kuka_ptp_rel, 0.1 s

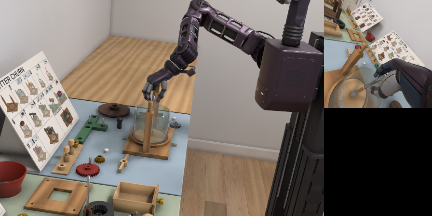R joints 115 31 -121 121 52 -54 88, 494 -25 172, 9 1 -100, 94 33 9, 22, tips 12 22 104, 20 57 105, 5 57 105, -8 34 55, -18 32 48. Torso joints 694. Base. Camera 606 1352 710, -10 -92 -38, -99 6 10

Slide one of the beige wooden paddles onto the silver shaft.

PTP_REL {A1 1.51, A2 0.01, A3 0.16, A4 -0.04, A5 1.95, A6 0.21, A7 -0.88}
GRIP(21.6)
SET_little({little_x -0.2, little_y -0.1, little_z 1.3})
